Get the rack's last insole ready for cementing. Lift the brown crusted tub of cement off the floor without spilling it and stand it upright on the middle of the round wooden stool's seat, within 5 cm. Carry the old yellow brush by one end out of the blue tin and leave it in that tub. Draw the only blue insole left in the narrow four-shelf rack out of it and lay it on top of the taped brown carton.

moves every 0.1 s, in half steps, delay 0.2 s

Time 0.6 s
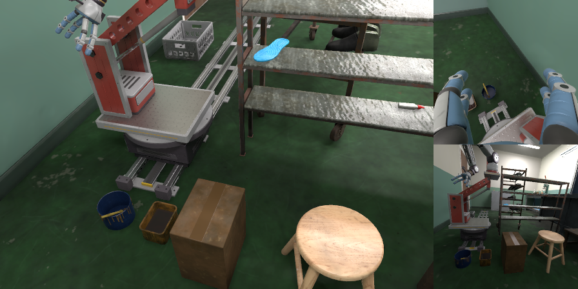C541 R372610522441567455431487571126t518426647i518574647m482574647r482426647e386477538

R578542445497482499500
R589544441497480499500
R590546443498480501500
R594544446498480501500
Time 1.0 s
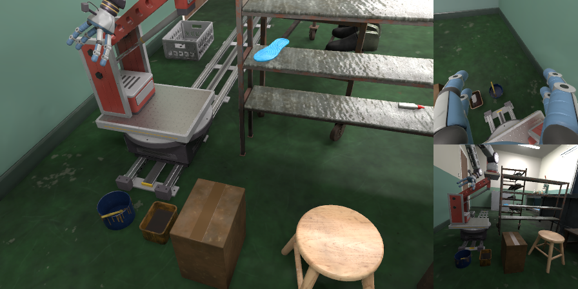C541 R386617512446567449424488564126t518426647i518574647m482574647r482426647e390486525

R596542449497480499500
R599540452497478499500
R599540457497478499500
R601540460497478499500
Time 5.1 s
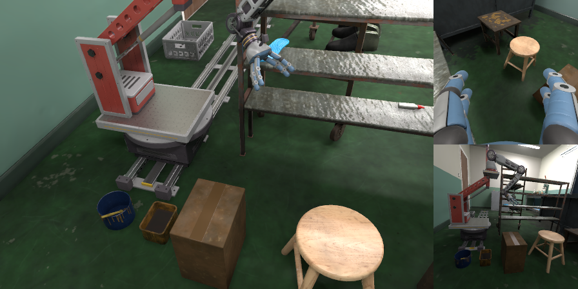C541 R543654522548559435420500440126t518426647i518574647m482574647r482426647e560542537

R500456500e471436518
R500456500e470436521
R500456500e468434522
R504456498e466434521
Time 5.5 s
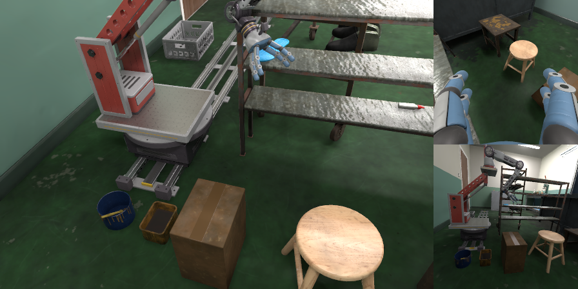C541 R543644523548559435420500440126t518426647i518574647m482574647r482426647e555528541

R508460498e465436524
R510472497e464450522
R508488498
hold
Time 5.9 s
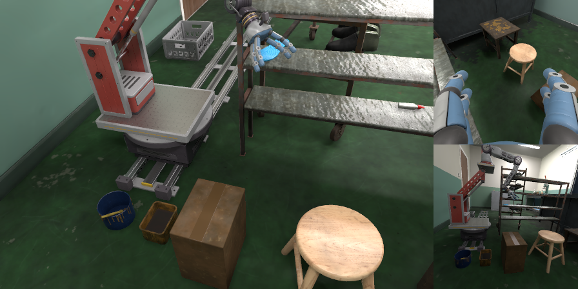C541 R544636522548559435420500440126t518426647i518574647m482574647r482426647e549515545

R504502498
hold
hold
hold
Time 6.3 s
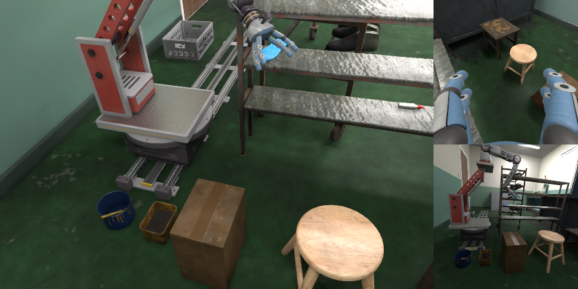C541 R545635522548559435420500440126t518426647i518574647m482574647r482426647e546512547

B500501497
B500502490
B500504481
B500506471
B500508462
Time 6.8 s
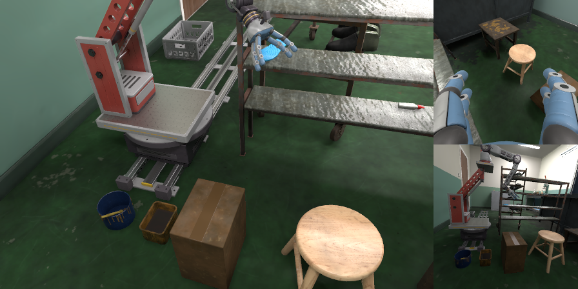C541 R543635520547559434419500442126t518426647i518574647m482574647r482426647e546512546

B500510453
B499512445
B498514437
B498516431
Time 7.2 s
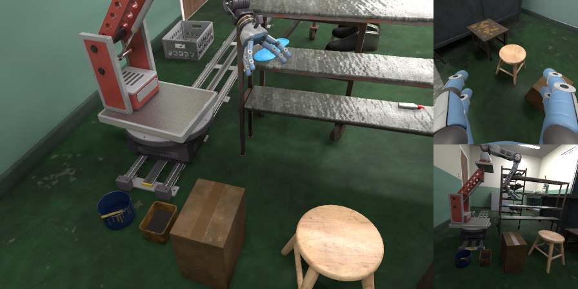C541 R535635510540559429413500451126t518426647i518574647m482574647r482426647e541512537

B497517425
B496518420
B495519416
B493520413
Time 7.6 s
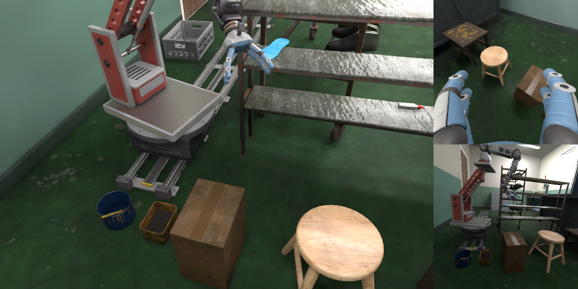C541 R515635496525559423405500469126t518426647i518574647m482574647r482426647e527512521

B491520411
B490519410
B490519411
B489518413
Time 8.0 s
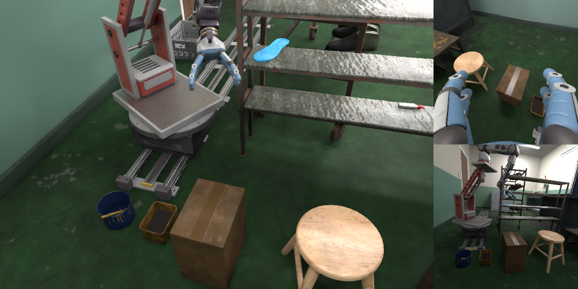C541 R487635485506559419400500492126t518426647i518574647m482574647r482426647e505512506

B488516415
B487514418
B488513423
B488511428
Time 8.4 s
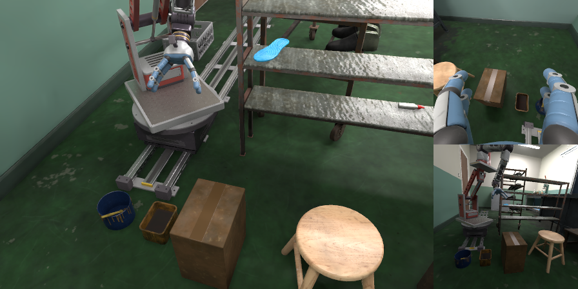C541 R455635481487559420401500517126t518426647i518574647m482574647r482426647e478512498

B489509435
B490508442
B491506450
B492504458
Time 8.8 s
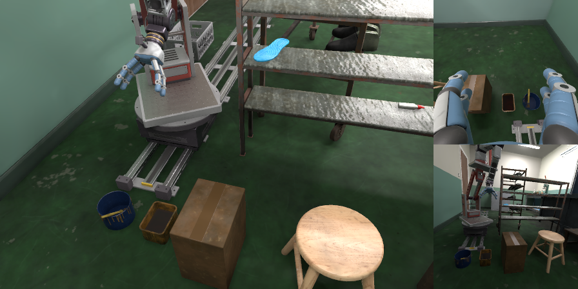C541 R428635485471559424407500535126t518426647i518574647m482574647r482426647e453512496

B494504467
B496503476
B497501486
hold
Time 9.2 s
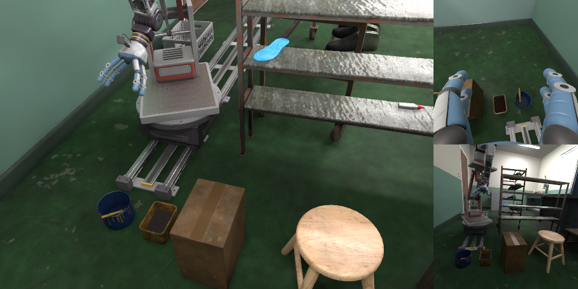C541 R413635489463559428411500546126t518426647i518574647m482574647r482426647e437512498

hold
hold
hold
hold
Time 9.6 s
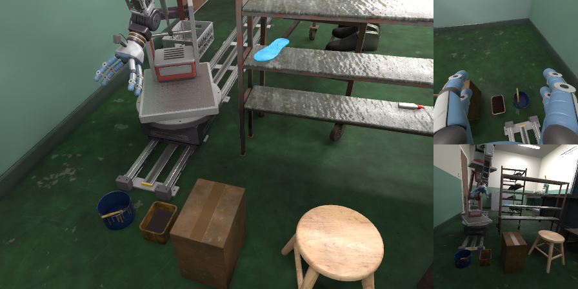C541 R410635490462559429412500547126t518426647i518574647m482574647r482426647e434512499

R501506497
R501516493e500520482
R500530491e499542465
R501546493e496562455
R500554500e496572460
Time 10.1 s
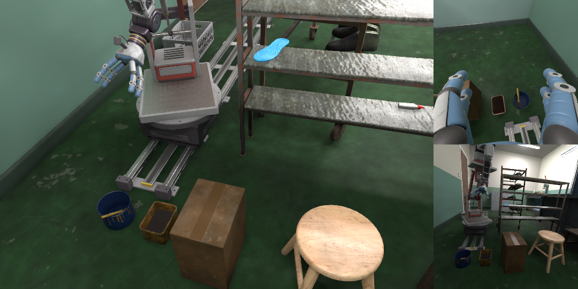C541 R411637489462559429412500547126t518426647i518574647m482574647r482426647e434513498

R500556500e496574464
R500552500e494570465
R501546502e493566468
R501544502e494564470
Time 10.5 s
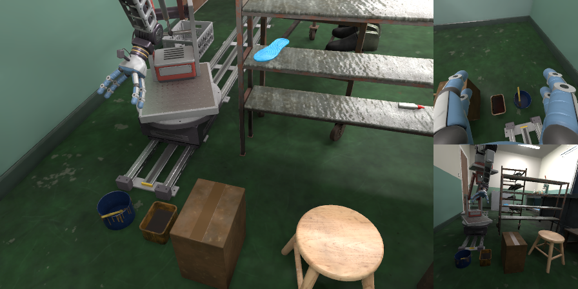C541 R411648488462559429412500547126t518426647i518574647m482574647r482426647e433526490

R499542503e492560470
R499542503e491560473
R499540503e492560475
R501542502e492562475
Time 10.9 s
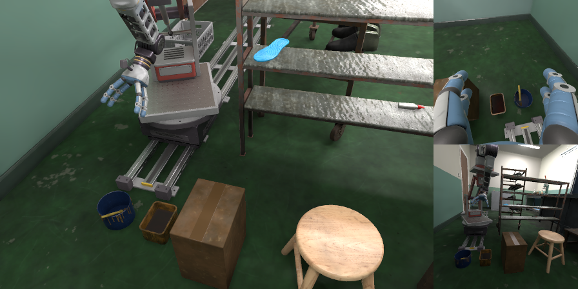C541 R411657488462559429412500547126t518426647i518574647m482574647r482426647e432539484

R499546503e490564476
R500546504e490566478
R498542505e488562479
R500532504e488554479
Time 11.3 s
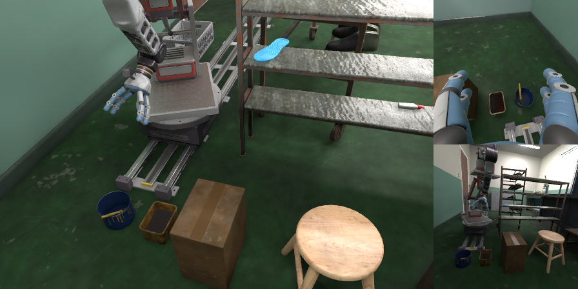C541 R410666489462559429412500547126t518426647i518574647m482574647r482426647e430551479

R500520504e491536486
R500506504
R499500503
hold
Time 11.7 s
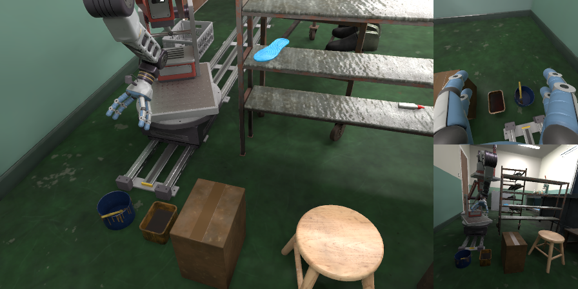C541 R410671489462559429412500547126t518426647i518574647m482574647r482426647e428562475

hold
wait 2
R500504500
R501510497e498512496
R501518497e497522493
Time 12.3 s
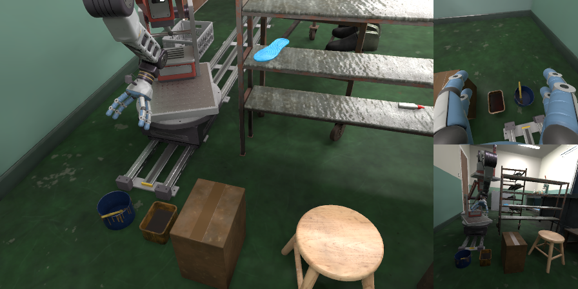C541 R410671490462559429412500547126t518426647i518574647m482574647r482426647e428562475

R501524497e495532489
R500530500e495540489
R499538498e492548488
R499544498e490554489
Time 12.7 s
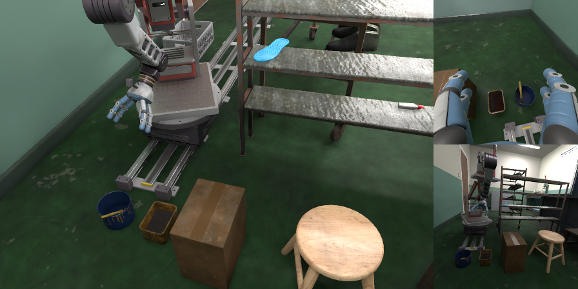C541 R411675489462559429412500547126t518426647i518574647m482574647r482426647e428566474

R500550500e490560489
R500556500e491566491
R500556500e489566492
R500548500e489558492
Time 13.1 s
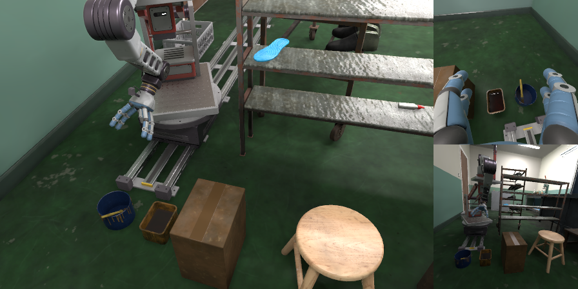C541 R410684489462559429412500547126t518426647i518574647m482574647r482426647e426576471

R501542502e491554491
R501546502e489554492
R500548500e490556494
R500544500e490552494
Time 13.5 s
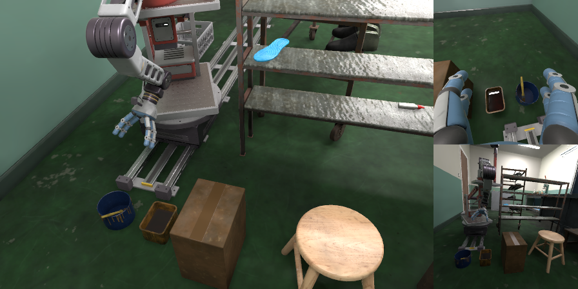C541 R410694489462559429412500547126t518426647i518574647m482574647r482426647e424588470

R500542500e490550494
R501542502e490550494
R501546502e491552495
R500544500e492552497
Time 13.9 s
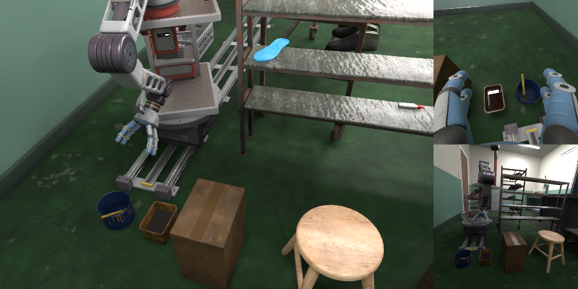C541 R410703489462559429412500547126t518426647i518574647m482574647r482426647e422599468

R500548500e492552497
R500546500e492550497
R501544502e492550497
R498546501e492550497
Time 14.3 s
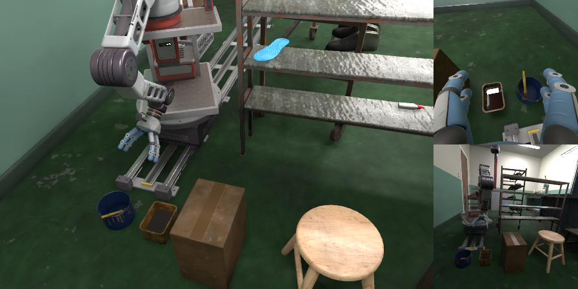C541 R410712489462559429412500547126t518426647i518574647m482574647r482426647e421609468

R499546503e493550499
R500544500e496548500
R500542500e497546499
R500548500e496548500
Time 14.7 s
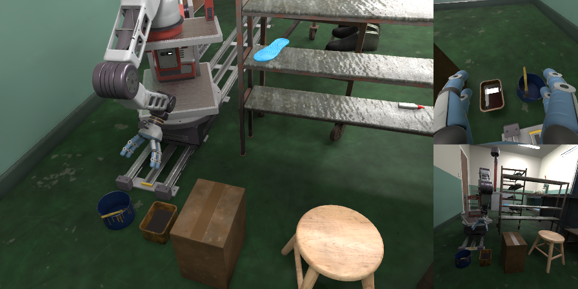C541 R410721490462559429412500547126t518426647i518574647m482574647r482426647e419620467

R500546500e496548502
R500544500e498546501
R501544502e500546500
R501546502e500546500
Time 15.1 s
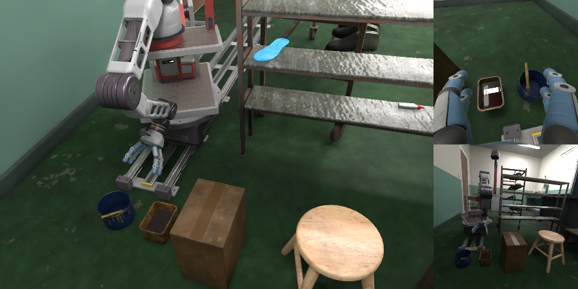C541 R410730489462559429412500547126t518426647i518574647m482574647r482426647e418629467

R501546502e501546502
R500544500e501542502
R500544500e501542502
R500544500e503542501
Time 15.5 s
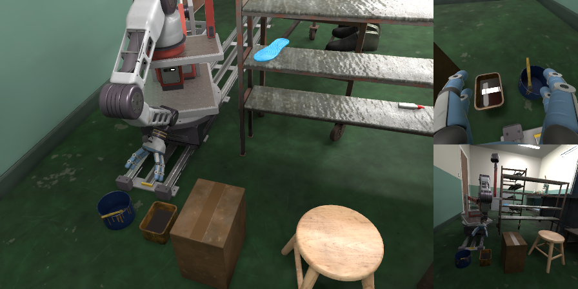C541 R410739490462559429412500547126t518426647i518574647m482574647r482426647e418638467

R500544500e504542503
R500544500e504540503
R500542500e505538502
R501544502e506540504
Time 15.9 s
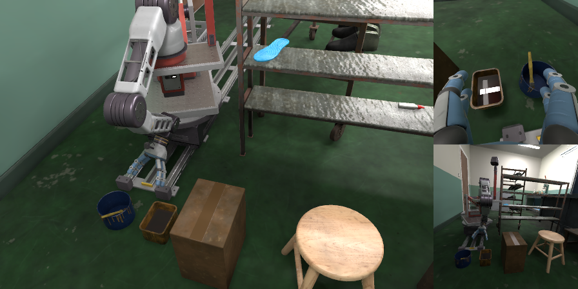C541 R410748490462559429412500547126t518426647i518574647m482574647r482426647e419646468

R501540502e506536504
R498538501e506534504
R498542501e506536504
R500544500e509538505
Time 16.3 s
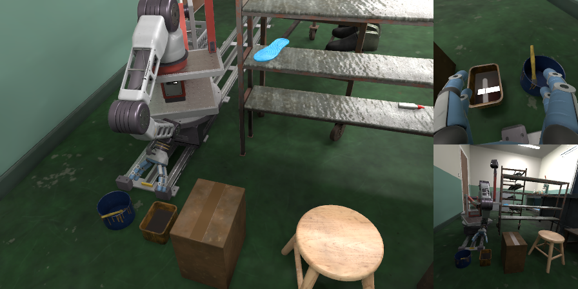C541 R410756490462559429412500547126t518426647i518574647m482574647r482426647e420654468

R500544500e512536506
R500540500e511532504
R500536500e511530504
R502528499e510524502
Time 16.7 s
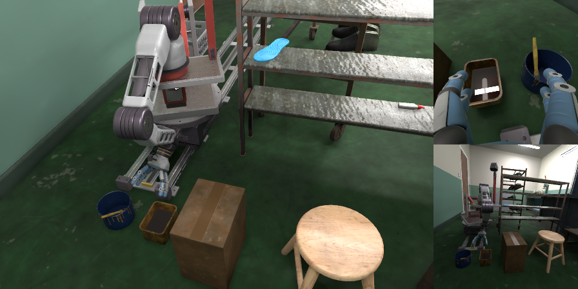C541 R410765490462559429412500547126t518426647i518574647m482574647r482426647e422661469

R501520497e507514501
R499512498
Re501504502
hold
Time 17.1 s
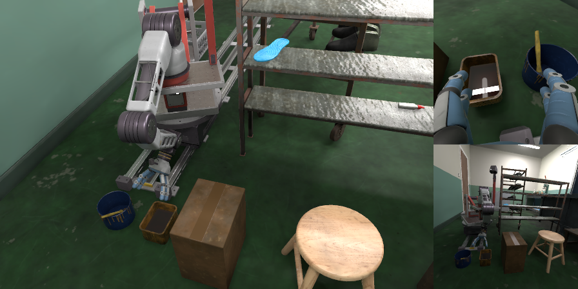C541 R410770490462559429412500547126t518426647i518574647m482574647r482426647e424666470

R500502500
hold
hold
hold
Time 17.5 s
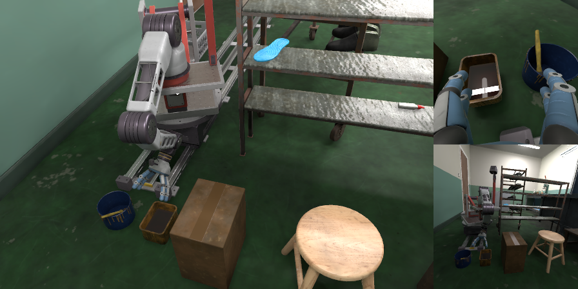C541 R410771490462559429412500547126t518426647i518574647m482574647r482426647e424666470

R512502497500496500500
R527502491500492500500
R549502485500486500500
R562508481500480500500
R561528475500480500500
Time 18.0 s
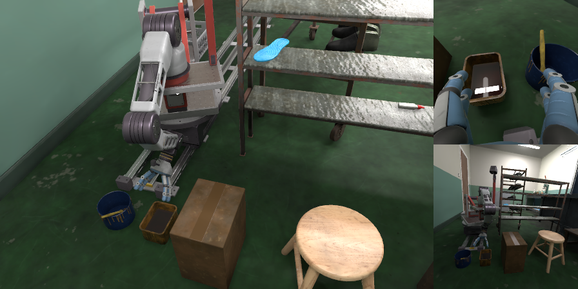C541 R414771489464559427410500544126t518426647i518574647m482574647r482426647e427666469

R549552472500484500500
R525570473
R503576474
R491568473
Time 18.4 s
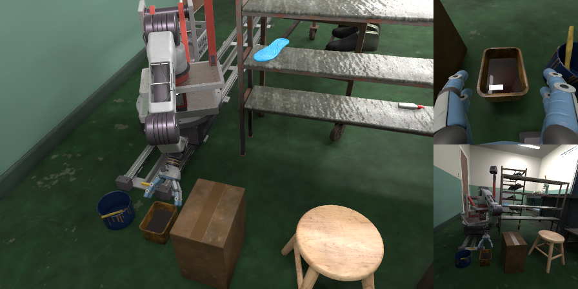C541 R425778483473559423406500533126t518426647i518574647m482574647r482426647e445669470

R490554469
R491538473
R491526478
hold
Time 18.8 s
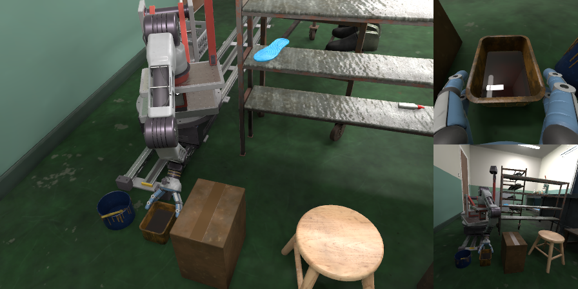C541 R424790477473558423406500533126t518426647i518574647m482574647r482426647e442675473

R498504496
hold
Rt500502500i500499500m500498500r500502500
Rt500505500i500495500m500499500r500506500
Rt500508500i500492500r500509500
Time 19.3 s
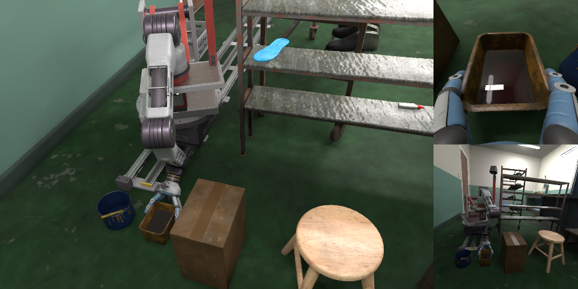C541 R423793475474559423405500533126t518427647i518573647m482574647r482426647e439676474

Rt500510500i500490500m500501500r500510500
Rt500510500i500490500r500510500
Rt500508500i500489500r500510500
Rt500501500i500498500m500499500r500501500
Rt500506502i500483502m500479505r500517502
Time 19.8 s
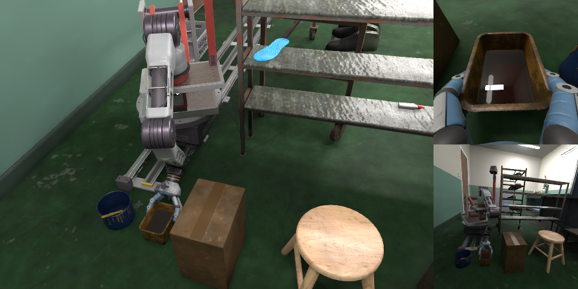C541 R423793475474559423405500533109t518438647i518562647m482574646r482438647e439676474

Rt500519503i500464501m500460506r500536501
Rt500531502i500449496m500449503r500551496
Rt500531501m500460503r500551495
Rm500465502
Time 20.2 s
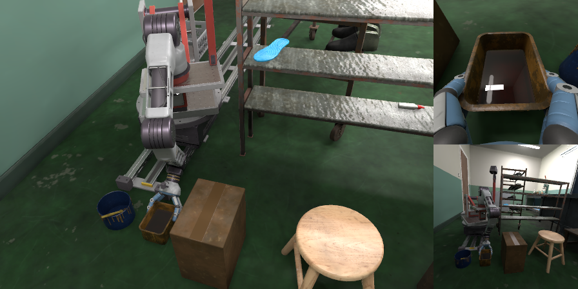C541 R423793475474559423405500533105t518439647i518560647m482564649r482440647e439676474

Rr500552494
Rt500530501i500450495m500465503
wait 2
R499490498
R498474496
R498450492
R497430490
